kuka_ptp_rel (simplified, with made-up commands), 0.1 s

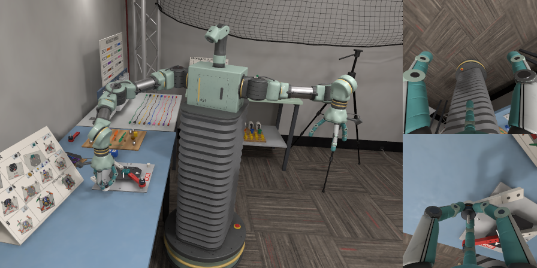R joints 84 33 -106 61 -109 84 -15, 610 -296 69, 0 0 -100, -95 -31 0, 21, tips 0 -19 146, 13 7 145, -19 11 146. L joints 93 110 -71 114 -138 142 -43, 204 579 304, 0 0 -100, 99 15 0, 142, tips 0 82 147, 71 -41 147, -71 -41 147. Torso joints 412. Base. Camera 1485 420 810, -87 -29 -41, -34 94 6

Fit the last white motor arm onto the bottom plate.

R: PTP_REL {A1 -0.01, A2 1.81, A3 0.76, A4 2.07, A5 -1.09, A6 0.64, A7 10.60}
R: GRIP(6.5)
